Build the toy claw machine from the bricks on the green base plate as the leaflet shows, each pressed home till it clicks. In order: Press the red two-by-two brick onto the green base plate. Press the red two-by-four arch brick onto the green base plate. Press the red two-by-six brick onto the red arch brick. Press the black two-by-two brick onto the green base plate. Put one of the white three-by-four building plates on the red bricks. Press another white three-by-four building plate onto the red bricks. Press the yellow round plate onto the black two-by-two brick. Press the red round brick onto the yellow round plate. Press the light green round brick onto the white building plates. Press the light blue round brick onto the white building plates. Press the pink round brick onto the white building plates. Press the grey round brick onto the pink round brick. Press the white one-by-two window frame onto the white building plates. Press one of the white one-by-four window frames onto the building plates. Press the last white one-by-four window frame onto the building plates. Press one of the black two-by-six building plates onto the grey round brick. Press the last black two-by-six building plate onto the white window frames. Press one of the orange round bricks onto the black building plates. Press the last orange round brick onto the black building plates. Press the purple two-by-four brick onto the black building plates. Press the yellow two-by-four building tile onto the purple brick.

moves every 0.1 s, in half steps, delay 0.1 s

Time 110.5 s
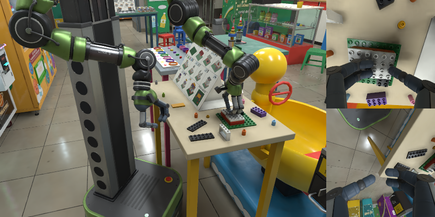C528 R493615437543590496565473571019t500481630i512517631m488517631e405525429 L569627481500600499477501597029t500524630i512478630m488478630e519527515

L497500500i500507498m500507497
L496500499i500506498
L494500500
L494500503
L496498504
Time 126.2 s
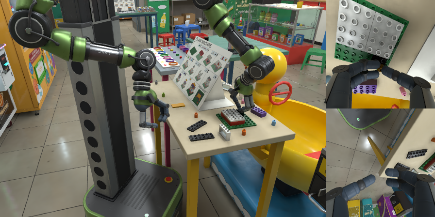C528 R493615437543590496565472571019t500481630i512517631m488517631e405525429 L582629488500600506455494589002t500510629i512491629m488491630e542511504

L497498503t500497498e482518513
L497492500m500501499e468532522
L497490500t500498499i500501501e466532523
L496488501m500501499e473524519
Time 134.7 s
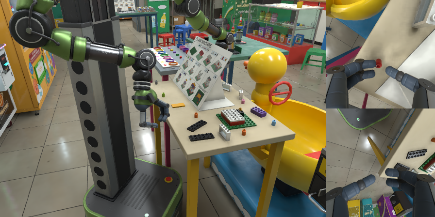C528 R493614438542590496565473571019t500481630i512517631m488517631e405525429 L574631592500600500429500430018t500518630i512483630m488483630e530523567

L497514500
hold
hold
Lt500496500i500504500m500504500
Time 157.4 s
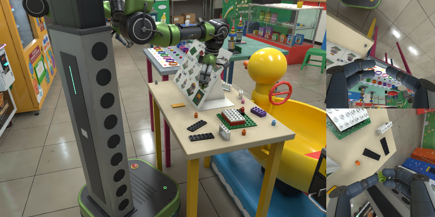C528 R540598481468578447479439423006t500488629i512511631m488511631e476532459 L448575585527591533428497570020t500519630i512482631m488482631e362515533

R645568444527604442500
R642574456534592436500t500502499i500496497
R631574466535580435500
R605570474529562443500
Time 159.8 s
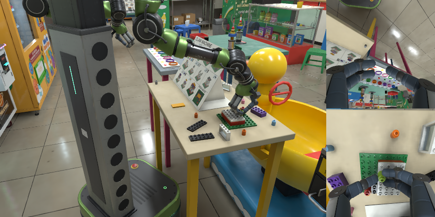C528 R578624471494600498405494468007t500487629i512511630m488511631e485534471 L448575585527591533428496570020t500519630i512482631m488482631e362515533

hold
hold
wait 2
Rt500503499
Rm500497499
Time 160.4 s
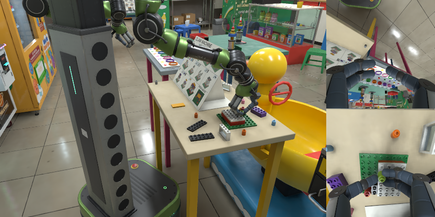C528 R578625471494600498405494468007t500487629i512511630m488511631e485534471 L448575585527591533428496570020t500519630i512482631m488482631e362515533

hold
hold
hold
R500502500
R500506500
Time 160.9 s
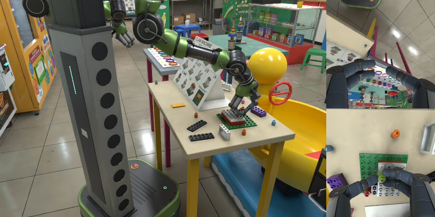C528 R578625471494600498405494468006t500488629i512511630m488511631e485534471 L448575585527591533428496570020t500519630i512482631m488482631e362515533

R500510500
R500512500
R500512500
hold
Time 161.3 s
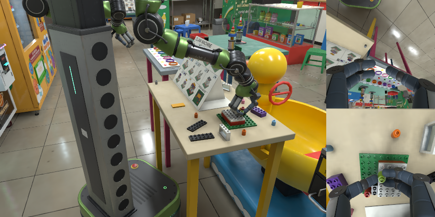C528 R578625471494600498405494468006t500488629i512511630m488511630e486534471 L448575585527591533428497570020t500519630i512482631m488482631e362515533

R500508500
hold
hold
hold
hold
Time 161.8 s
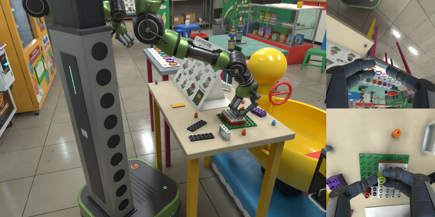C528 R578626471494600498405494468007t500488629i512512630m488511630e486534471 L448575585527591533428497570020t500519630i512482631m488482631e362515533

hold
R500502500
R499496502
R499494502
R502492501
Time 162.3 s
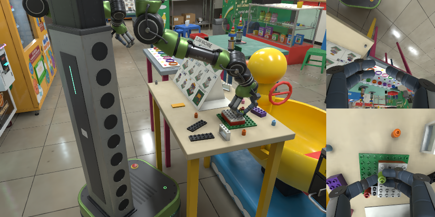C528 R578626471494600498405493468007t500488629i512512631m488511631e486534471 L448575585527591533428496570020t500519630i512482631m488482631e362515533

hold
R500496500
hold
hold
hold
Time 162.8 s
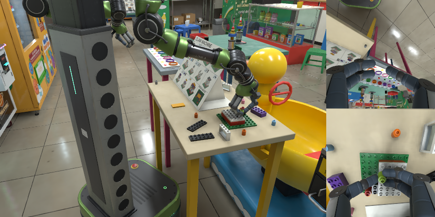C528 R578625471494600498405494468007t500488629i512512631m488511631e486534471 L448575585527591533428496570020t500519630i512482631m488482631e362515533

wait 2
R499500497
R497500496
R497504496
R498508499
hold
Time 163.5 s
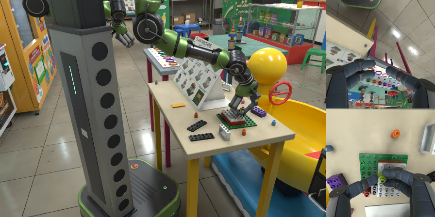C528 R578625471494600498405494468007t500488629i512512631m488511631e485534471 L448575585527591533428496570020t500519630i512482631m488482631e362515533

hold
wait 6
R500502500
R500506500
R500508500
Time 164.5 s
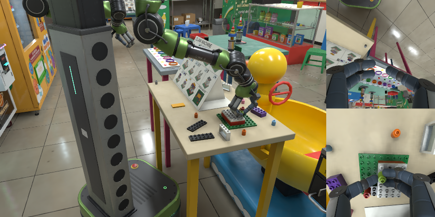C528 R578626471494600498405494468006t500488629i512512631m488511631e486534471 L448575585527591533428496570020t500519630i512482631m488482631e362515533

R500510500
R500510500
hold
hold
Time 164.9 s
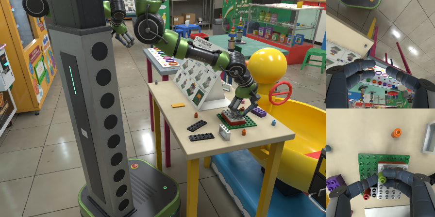C528 R578627471494600498405494468006t500488629i512512630m488511630e486534471 L448575585527591533428497570020t500519630i512482631m488482631e362515533

hold
hold
R500506500
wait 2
R500502500t500501499i500498499m500499499
R500498500t500501500i500499500m500499500
R498488499t500498500i500502500m500501500
R498478499501500498500t500497500i500503500m500503500
R498466499503500493500t500497500i500503500m500503500
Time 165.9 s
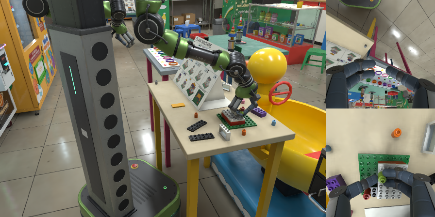C528 R578626471494600498405494468009t500487629i512513631m488512631e485534471 L448575585527591533428496570020t500519630i512482631m488482631e362515533

R499464497505500489500
R509474491504500491500t500498500m500502500
R520490485t500499500
R520504485
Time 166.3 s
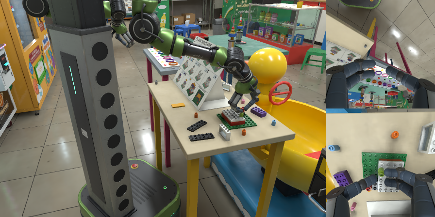C528 R579620470499600500405499468014t500484629i512515631m488515631e483534471 L448575585527591533428497570020t500519630i512482631m488482631e362515533

R511514492
R504516497
R500514500
hold
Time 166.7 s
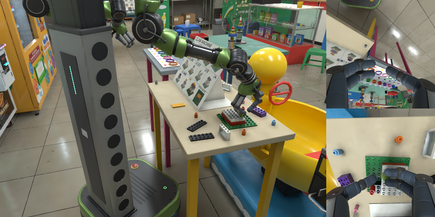C528 R581622468499600500405499468014t500484629i512515631m488515630e485534471 L448575585527591533428496570020t500519630i512482631m488482631e362515533

R498508499m500501502
hold
Rm500502503
Rm500502504
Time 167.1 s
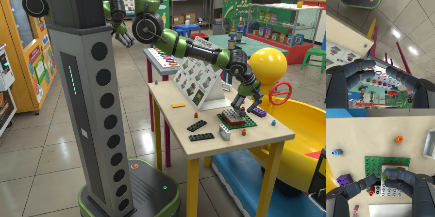C528 R581623468499600500405500468014t500484629i512515631m488514628e485534471 L447575585527591533428497570020t500519630i512482631m488482631e362515533

R500506500m500503504
hold
Rm500503505
hold
R500506500m500504505
R500500500m500504505
R500492500
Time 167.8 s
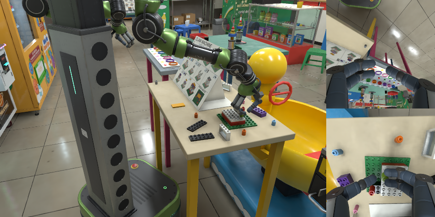C528 R581622468499600500405500468014t500484629i512515631m488515630e485534471 L447575585527591533428497570020t500519630i512482631m488482631e362515533

R498484499
R500476500t500498500i500502500m500506503
R510466498499494497500m500502499
R528462497498486495500t500498500m500500497
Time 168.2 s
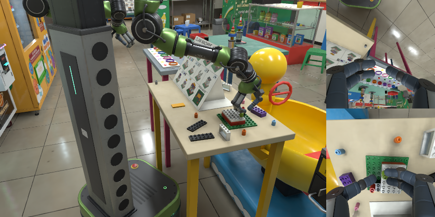C528 R581619468499600500405500468018t500483629i512516631m488519634e484534471 L448575585527591533428496570020t500519630i512482631m488482631e362515533

R558476494494474493500m500498497
R588494491494462493500
R611514485495454496500
R618524484498452499500
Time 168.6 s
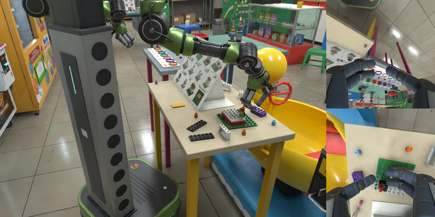C528 R592616467503600498412502452019t500481629i512517631m488518631e491535471 L448575585527591533428497570020t500519630i512482631m488482631e362515533

R603530487501458503500
R580528489504466506500
R549530494504478506500
R526530497
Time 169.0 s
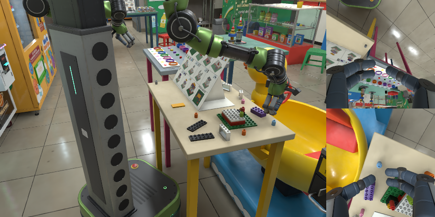C528 R610622465501600499427500431019t500481629i512517631m488518631e519532466 L448575585527591533428496570020t500519630i512482631m488482631e362515533

R507526499501496503500
R501518498
hold
hold
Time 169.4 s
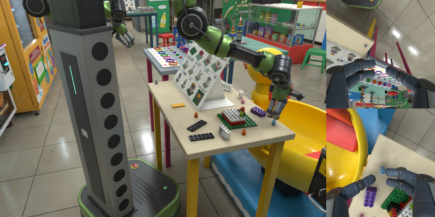C528 R611626465500600500429500430019t500481629i512517631m488518631e523531465 L448575585527591533428496570020t500519630i512482631m488482631e362515533

hold
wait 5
R495506502
R493516501
R493526501
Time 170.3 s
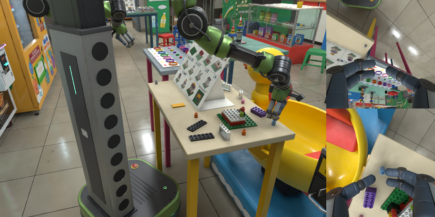C528 R611627465500600500429500430019t500481629i512517631m488518631e523531465 L448575585527591533428496570020t500519630i512482631m488482631e362515533

R496532500
R498530499
R498524499
R498516499
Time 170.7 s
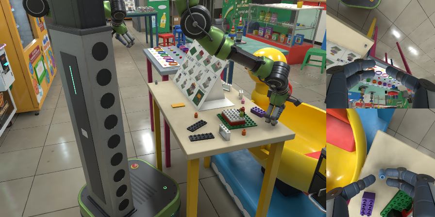C528 R611632465500600500429500430019t500481629i512517631m488518631e526530465 L448575585527591533428496570020t500519630i512482631m488482631e362515533

hold
hold
Rt500504500i500496500m500495500
Rt500505500i500495500
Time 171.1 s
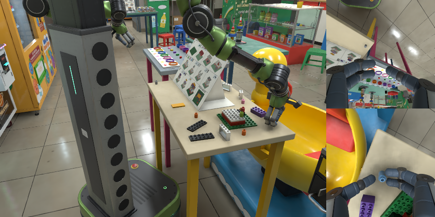C528 R611634465500600500429500430018t500482629i512517631m488517631e528529465 L448575585527591533428496570020t500519630i512482631m488482631e362515533

Rt500505500i500495500m500495500
Rt500505500i500495500m500494500
Rt500505500i500495500m500495500
Rt500501500i500499500m500499500
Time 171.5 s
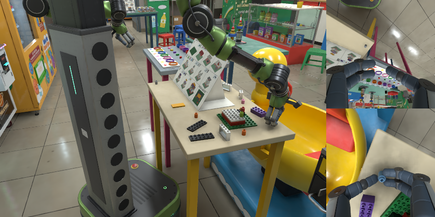C528 R611634465500600500429500430007t500487630i512512631m488512631e528529465 L448575585527591533428496570020t500519630i512482631m488482631e362515533

Rt500502498i500498498m500499498
Rt500503497i500497497m500497497
Ri500497498m500497498
Rt500504499
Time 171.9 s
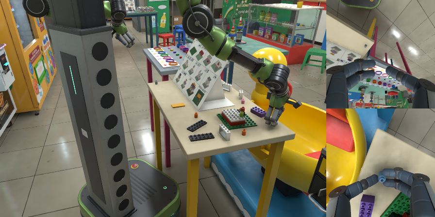C528 R611634465500600500429500430006t500488629i512511631m488511631e528529465 L448575585527591533428496570020t500519630i512482631m488482631e362515533

Rt500503499i500497499
hold
hold
R497492501
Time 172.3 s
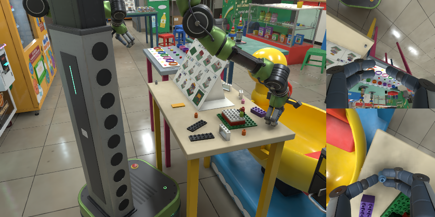C528 R611634465500600500429500430006t500488629i512511631m488511631e528529465 L448575585527591533428496570020t500519630i512482631m488482631e362515533

R497484501
R497472501501498498500
R491464505501492498500
R466458517496472498500
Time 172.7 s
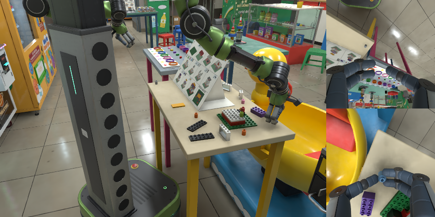C528 R610630465500600500430500429006t500488629i512511631m488511631e524530465 L448575585527591533428496570020t500519630i512482631m488482631e362515533

R436456532493448497500
R404450550490422498500
R383444560489406499500
R375448565491402505500
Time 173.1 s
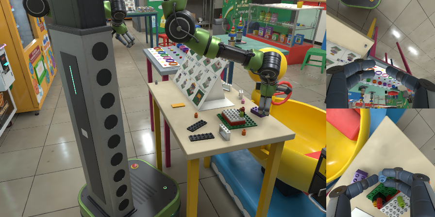C528 R596621473503600495464496407006t500488629i512511631m488511631e508534469 L448575585527591533428496570020t500519630i512482631m488482631e362515533

R377458560494406508500
R399482550498424510500
R425504538500444509500
R457520522502466505500
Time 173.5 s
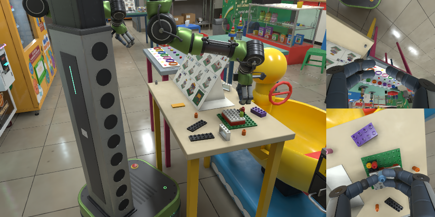C528 R579616481503600493508493401006t500488629i512511631m488511631e497535470 L448575585527591533428496570020t500519630i512482631m488482631e362515533

R480522510
R495516502
hold
hold
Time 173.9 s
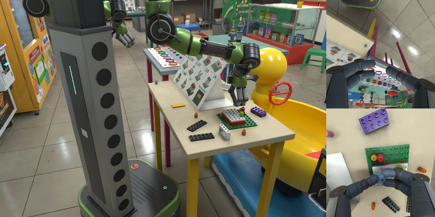C528 R575620483501600494519494402006t500488629i512511631m488511631e496535470 L448575585527591533428496570020t500519630i512482631m488482631e362515533

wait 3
Ri500496498
hold
hold
R501512498
R502524496
R502526496
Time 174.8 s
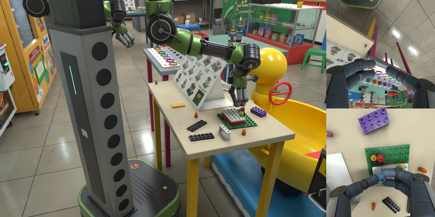C528 R575621483501600494519494402006t500488629i512511631m488511631e497535470 L448575585527591533428496570020t500519630i512482631m488482631e362515533

R501520498
R500512500
R500508500
hold
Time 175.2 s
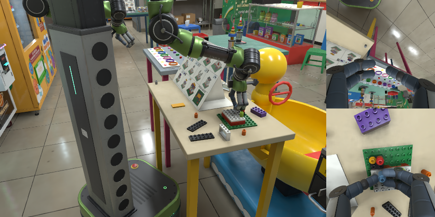C528 R575625483501600494519494402006t500488629i512511631m488511631e498535470 L448575585527591533428496570020t500519630i512482631m488482631e362515533

hold
hold
hold
hold
hold
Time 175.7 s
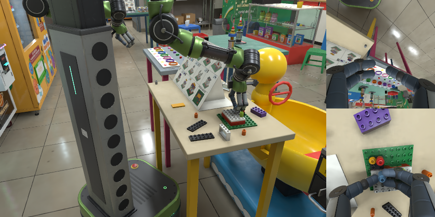C528 R575625483501600494519494402006t500488629i512511631m488511631e499535470 L448575585527591533428496570020t500519630i512482631m488482631e362515533

hold
R498502499
hold
R497506501
R497508501
R499510502
R499510502
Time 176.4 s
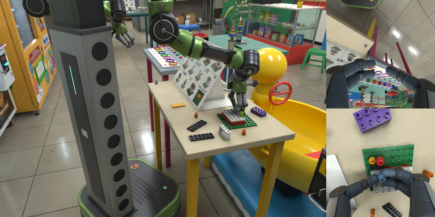C528 R575626483501600494519494402006t500488629i512511631m488511631e499535470 L448575585527591533428496570020t500519630i512482631m488482631e362515533

hold
hold
hold
hold
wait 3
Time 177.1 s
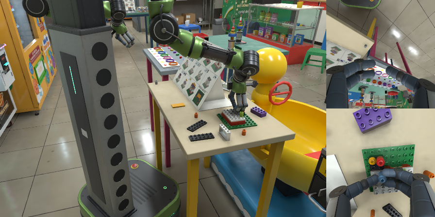C528 R575626483502600494519494402006t500488629i512511631m488512630e499535470 L448575585527591533428496570020t500519630i512482631m488482631e362515533

R500502500t500501500i500498499m500498500
R500498500t500499500i500499500m500499500
R500488500t500498500i500501500m500502500
R500478500502500501500t500497500i500503500m500503500
R501470498506500501500i500503500m500503500
R501468498512500503500
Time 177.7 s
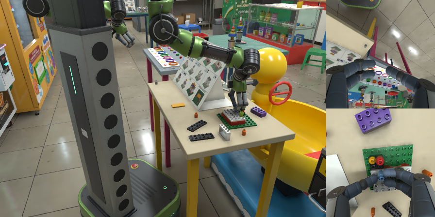C528 R575623483501600495519495402012t500485629i512514631m488514631e498535470 L448575585527591533428496570020t500519630i512482631m488482631e362515533

R509478509510500502500t500499500i500502500
R517490517m500501500
R517504517t500499501
R509512509
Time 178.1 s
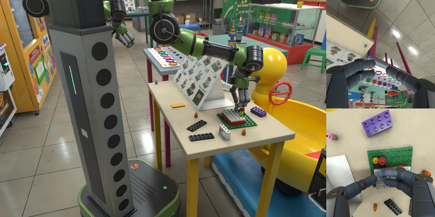C528 R577621485500600500519500402014t500484629i512515631m488515631e500535470 L448575585527591533428496570020t500519630i512482631m488482631e362515533

R501516503t500499500
R497514501
R498510499
hold
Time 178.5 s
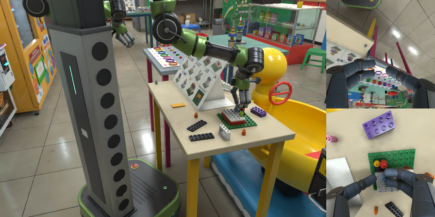C528 R578623485500600499519499402015t500484629i512516631m488515629e501534470 L448575585527591533428496570020t500519630i512482631m488482631e362515533

hold
R497506501m500502503
Rm500502504
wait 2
R497498501m500503505
R497490501
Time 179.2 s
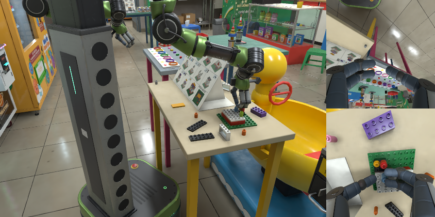C528 R578622485500600499519499402015t500483629i512516631m488515629e501535470 L448575585527591533428496570020t500519630i512482631m488482631e362515533

R497482501
R501476503t500498500i500502500m500505503
R508470515502492501500m500502499
R521470534502482501500m500500497
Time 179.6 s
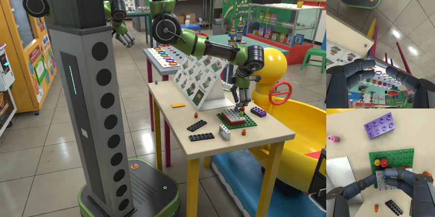C528 R578619486500600499519500402018t500483629i512516631m488518634e500535470 L448575585527591533428496570020t500519630i512482631m488482631e362515533

R540490570501470503500
R556512601501460503500
R564524627502454501500
R561526634503454499500
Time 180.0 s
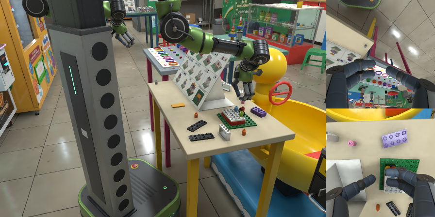C528 R585619499499600500538500407019t500482629i512517631m488518631e515533473 L448575585527591533428496570020t500519630i512482631m488482631e362515533

R544528609501464498500
R526530572501476498500
R509528533
R501520512
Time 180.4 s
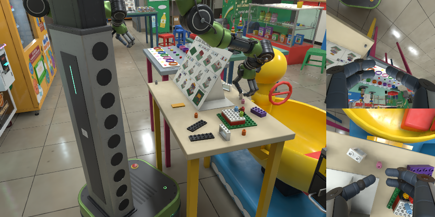C528 R593624517499600499556500417019t500482629i512518631m488518631e531528481 L448575585527591533428496570020t500519630i512482631m488482631e362515533

hold
R500504500501500498500
hold
hold
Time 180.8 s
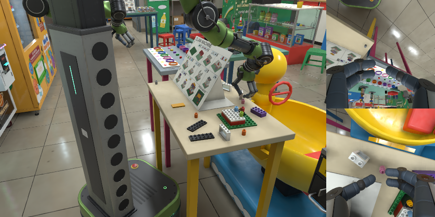C528 R593626518500600500557500418019t500482629i512518631m488518631e532527481 L448575585527591533428496570020t500519630i512482631m488482631e362515533

hold
hold
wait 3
R496496498
hold
